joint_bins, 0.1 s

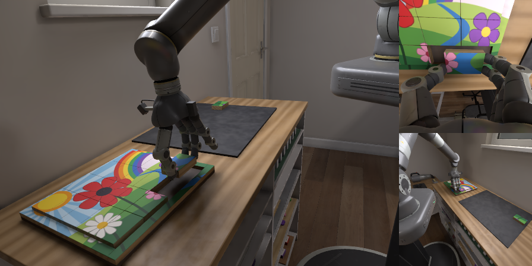R joints -92 54 -33 84 15 67 94, 256 573 77, -5 -8 -100, 45 -89 5, 76, tips 0 -53 176, 30 45 178, 0 46 178, -30 101 174. Torso joints 844. Base. Camera -306 838 385, 81 -46 -36, -52 -85 -8

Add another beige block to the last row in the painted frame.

128 130 128 126 128 128 129 102 128 128 128 128 128 128 128 128 128 128 128 128 128 128 128 128
